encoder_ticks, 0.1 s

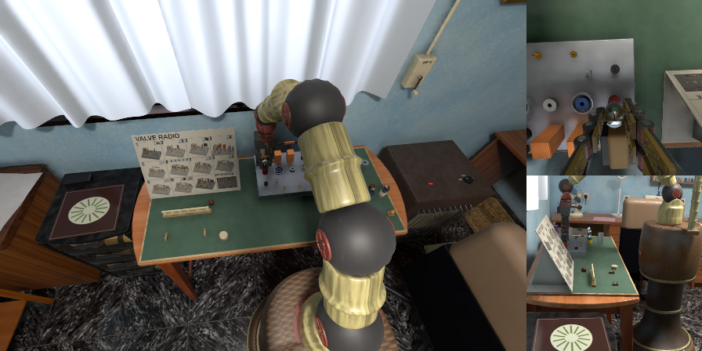R joints -1 29 30 76 0 44 8, 677 16 140, 0 0 -100, 11 99 0, 29. Torso joints 263. Base. Camera 48 176 959, 56 -13 -82, -23 -97 0
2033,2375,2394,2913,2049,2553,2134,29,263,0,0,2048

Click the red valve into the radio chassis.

2033,2389,2397,2906,2049,2549,2135,21,263,0,0,2048
